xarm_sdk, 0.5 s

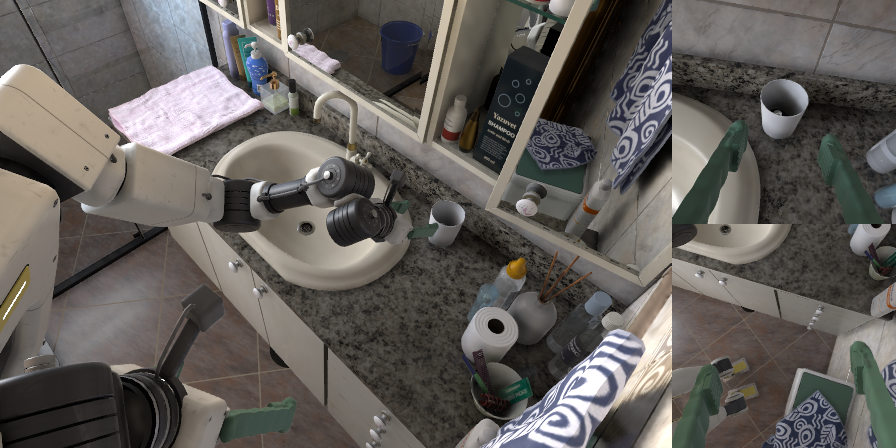R 427 -10 1272, 14 41 -90, 97 -25 4, 124. L 682 488 996, 55 58 -60, 73 -68 0, 70. Camera 553 -154 1770, -5 62 -79, 99 10 2
right.set_servo_cartesian([427.0, -10.1, 1272.3, 177.5, -25.7, 76.7])
right.set_gripper_position(850)
left.set_servo_cartesian([681.7, 488.4, 995.5, 179.6, -53.3, 47.2])
left.set_gripper_position(479)

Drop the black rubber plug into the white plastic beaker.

right.set_servo_cartesian([427.2, -9.9, 1272.1, 177.5, -25.7, 76.7])
left.set_servo_cartesian([680.1, 486.3, 995.4, 180.1, -53.4, 46.9])
